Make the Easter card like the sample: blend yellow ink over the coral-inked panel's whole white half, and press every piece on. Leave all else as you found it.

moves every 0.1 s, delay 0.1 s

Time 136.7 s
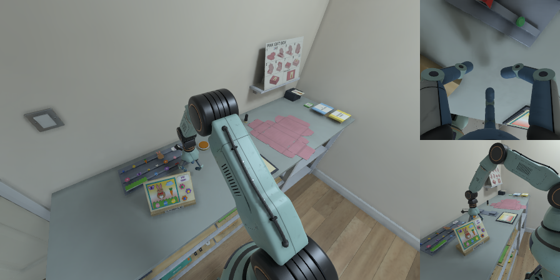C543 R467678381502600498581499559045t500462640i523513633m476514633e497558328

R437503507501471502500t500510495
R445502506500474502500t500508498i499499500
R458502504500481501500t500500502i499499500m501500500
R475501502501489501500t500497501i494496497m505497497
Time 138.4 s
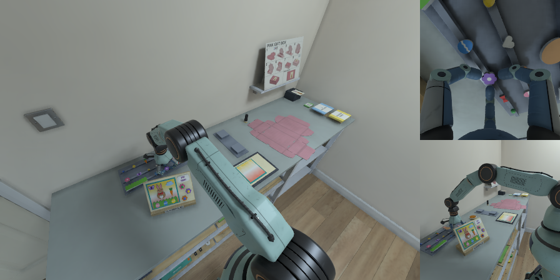C543 R437687384500600500544500590032t500476633i521512633m479512633e483578328

hold
Rt500505500i495497500m505497500
hold
Rt500505500
Rt500504500i495497500m505497500
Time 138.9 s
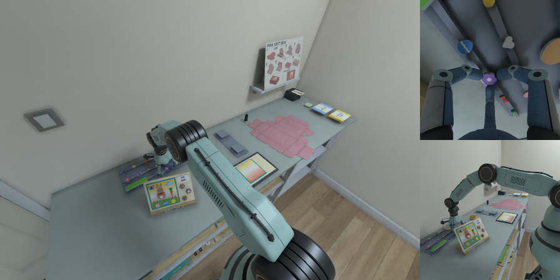C543 R436687384500600500544500590024t500480633i517510633m483510633e484578328

Rt500499500i495497500m501500500
R500500500i495497500
Rt500501499i499499499m503498498
Rt500503498i497498497m505497497
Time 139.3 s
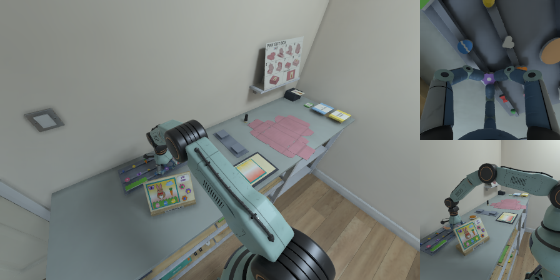C543 R437687384500600500544500590020t500481633i514508633m484509633e484578328

Rt500503499
R500499500
R500497500
R500495500
R505491500
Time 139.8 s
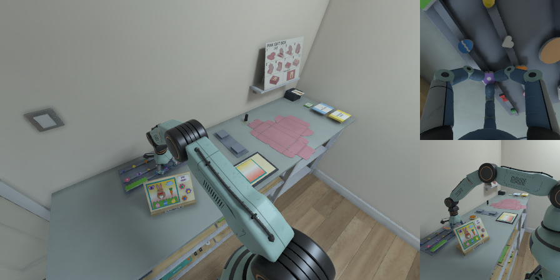C543 R437686384500600500544500590019t500481633i514508633m485509633e484577328

R514486500
R529487502
R547494503
R559499504
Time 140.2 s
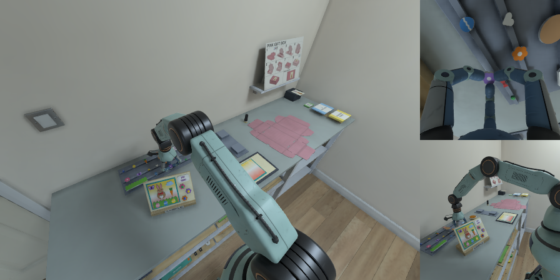C543 R449681385500600500544500590019t500481633i514508633m485509633e490567328

R563500505
R564500504
R563499504
R564499504
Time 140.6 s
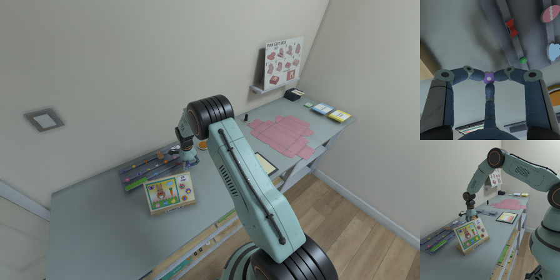C543 R477681387500600500544500590019t500481633i514508633m485509633e504557331

R563500504
R562500504t500503498m504499498
R562500504499501500500
R563500504
